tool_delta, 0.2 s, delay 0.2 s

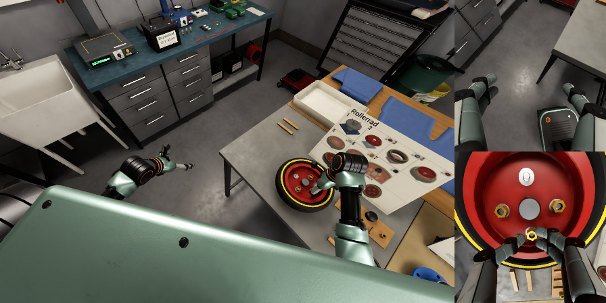R 377 699 232, 0 100 0, 79 0 61, 16, tips 0 -17 145, 12 16 147, -12 16 147. L -211 646 342, 25 79 56, 92 0 -40, 107, tips 0 63 145, 12 -61 147, -12 -62 147. Base. Camera 797, 0 86 51, 100 0 0

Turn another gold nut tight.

R498501500499500398501t500500500i500500500m500500499 L500500500500500500499t500500500i500500500m500500500 B500500500
